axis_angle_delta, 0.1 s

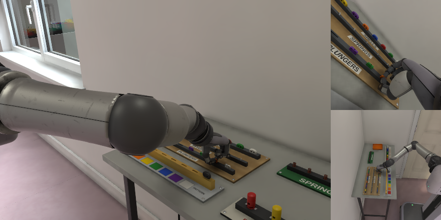R 556 -226 796, 10 0 -100, 99 -4 10, 0, tips 15 32 90, 16 44 92, 6 37 58, -8 34 52. Base. Camera 8 -771 1265, 54 75 -38, 80 -60 -5

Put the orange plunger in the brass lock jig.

position: 0.0 0.0 0.0; thumb: 0.1 0.2 -0.1; index: 0.0 -0.2 -0.1; middle: 0.0 0.0 0.0; ring: 0.0 0.0 -0.1
base: 0.0 0.0 0.0
